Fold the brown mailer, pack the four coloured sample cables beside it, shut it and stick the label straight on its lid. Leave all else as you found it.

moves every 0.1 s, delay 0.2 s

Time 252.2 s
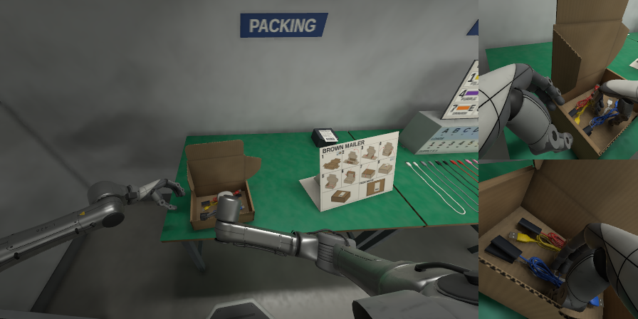C545 R482680347500600499483502599032t514525634i524572635m506575635r488575631e568638290 L438649341560579488481499402043t514479634i525420635m506419635r488419631e353589253 E492545

R506454493501496500500t500499500m500499500e506491513 L537493476504495521500t500501500i500501500m501500500r500503500
R507451493500494501500e506490514 L546497489503493519500t500494499i500503499m500501499
R518457492498492503500e520491508 L536498498502495513500t500499500i500501500m500501500
R532467489497490506500e540491498 Lt500497500i500502500m500501500
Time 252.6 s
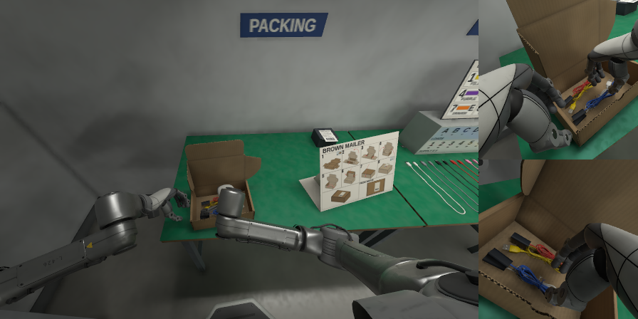C545 R483663346500600501479499598032t515527634i524575635m506575635r488575631e571635294 L449647329534594496488500401036t514476634i525424635m507423635r488424631e358602248 E492545

R543476486496489509500e556490488 Lt500492498i499505499m500503499
R548482486495489511500e566486480 L503500497499500501500t500501500i500499500m500499500
R552488492494489513500 L519502503499496507500t500502501m500500501
R554492501493489515500 L539505512500491514500
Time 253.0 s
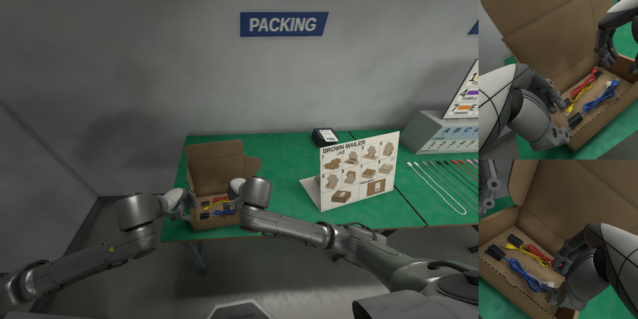C545 R496650341490599496465500594032t515526634i524575635m506575635r488575631e586632292 L455646329526597498491500400026t515470633i524428634m506426634r488424631e366610255 E492545

R554495512492491516500 L550507520500488517500
R552496520492495516500 L549510524500488516500e572521558
R545497529493501515500 L537515529500489512500e559510544
R536497537494506513500 L524520534500490506500e544505529
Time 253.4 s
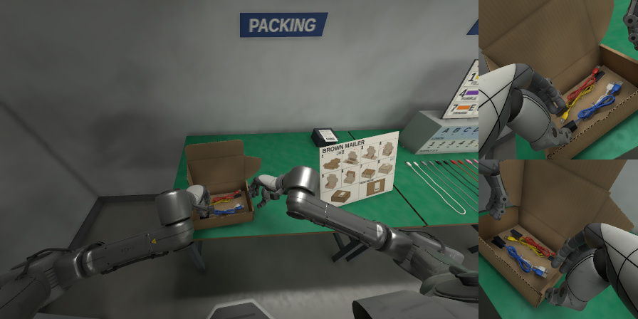C545 R517647342471594483452500587032t515526634i524575635m506575635r488575631e614620282 L469649335508600499505499400033t515474634i525425635m506425636r488424631e383620271 E492545

R529498541495509510500 L511515525501493502500
R524499542496511508500 L502506510501497500500
R516499529498509505500
hold
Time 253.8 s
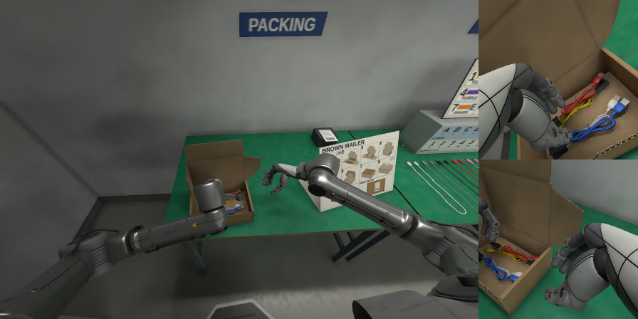C545 R531647358453586479459501591032t515526634i524575635m506575635r488575631e625610280 L477656346499600500517500401032t515474634i525425635m506425636r488424631e402623284 E492545

R500499500
hold
R499499499
hold
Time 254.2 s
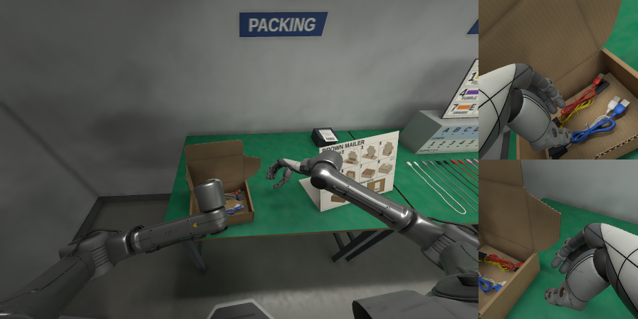C545 R534647364449584480465500594032t515526634i524575635m506575635r488575631e625609281 L477656346500600500517500401032t515474634i525425635m506425636r488424631e402623284 E492545

hold
R498499499 L498499499
hold
hold
hold
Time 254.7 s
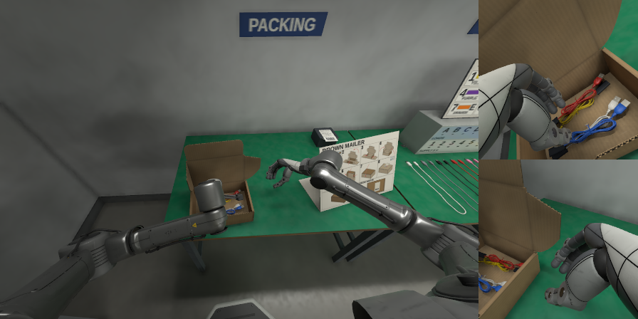C545 R534647364449584481465500594032t515526634i524575635m506575635r488575631e625609281 L477656346500600500517500401032t515474634i525425635m506425636r488424631e402623284 E492545

R497496517t500498500i500503500m500503500r500503500 L499516499
R495493535t499494500i500506500m500506500r500506500 L499533499
R493492543500500500500t499493500i500507500m500508500r500508500 L498542499e500509488
R491492541r500505500 L498540499e501508490
